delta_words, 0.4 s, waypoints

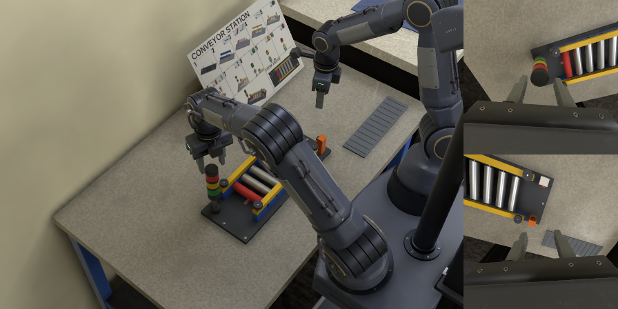R 219 1231 1219, 0 100 0, 28 0 96, 48. L -92 1218 971, 0 100 0, 88 0 48, 48. Base. Camera 1447, -3 77 64, 100 3 0

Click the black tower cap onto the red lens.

R right 1 tipaway 0 L right 52 up 44 near 51 tipaway 0 B500500500
